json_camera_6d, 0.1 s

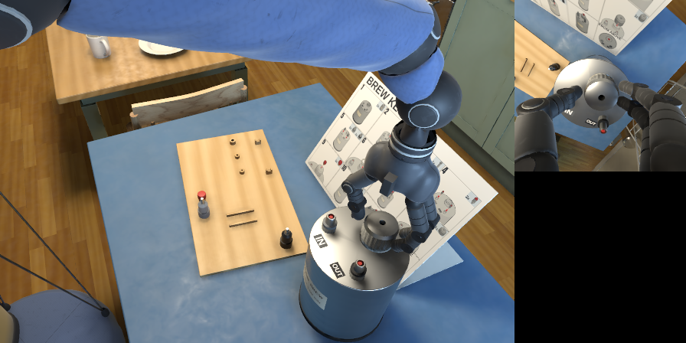R 213 89 719, -1 68 73, 77 48 -43, 61, tips 0 -43 177, 15 41 178, -15 41 178. Base. Camera 845, 0 -68 -73
{"arm": {"position": [0.213, 0.089, 0.719], "rotation": [0.644, -0.556, 0.526, 0.765, 0.475, -0.434], "gripper": 0.061, "thumb": [0.000, -0.043, 0.177], "index": [0.015, 0.041, 0.178], "middle": [-0.015, 0.041, 0.178]}, "base": [0.000, 0.000, 0.000]}

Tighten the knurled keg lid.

{"arm": {"position": [0.213, 0.089, 0.719], "rotation": [0.648, -0.554, 0.523, 0.762, 0.479, -0.437], "gripper": 0.062, "thumb": [0.000, -0.042, 0.177], "index": [0.015, 0.041, 0.178], "middle": [-0.015, 0.041, 0.178]}, "base": [0.000, 0.000, 0.000]}
